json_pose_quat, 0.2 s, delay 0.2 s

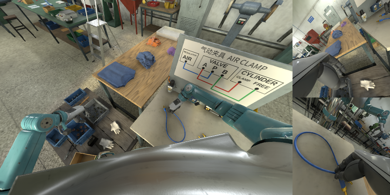R 382 -268 41, 1 -3 -100, -25 97 -3, 0, tips 16 38 126, 25 50 126, 7 53 126. L 380 301 165, 0 0 -100, -91 42 0, 20, tips 15 -29 124, 23 -64 126, 6 -64 126. Base. Camera 93 -13 715, 55 -10 -83, -18 -98 0
{"right": {"position": [0.382, -0.268, 0.041], "rotation": [0.004, -0.127, 0.992, -0.013], "gripper": 0.000, "thumb": [0.016, 0.038, 0.126], "index": [0.025, 0.050, 0.126], "middle": [0.007, 0.053, 0.126]}, "left": {"position": [0.380, 0.301, 0.165], "rotation": [0.002, 0.539, -0.843, 0.001], "gripper": 0.020, "thumb": [0.015, -0.029, 0.124], "index": [0.023, -0.064, 0.126], "middle": [0.006, -0.064, 0.126]}, "base": [0.000, 0.000, 0.000]}

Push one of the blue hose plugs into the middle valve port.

{"right": {"position": [0.378, -0.300, 0.091], "rotation": [0.050, -0.003, 0.999, -0.009], "thumb": [0.017, 0.057, 0.119], "index": [0.022, 0.041, 0.123], "middle": [0.006, 0.045, 0.122]}, "left": {"thumb": [0.015, -0.029, 0.125], "middle": [0.006, -0.065, 0.126]}}
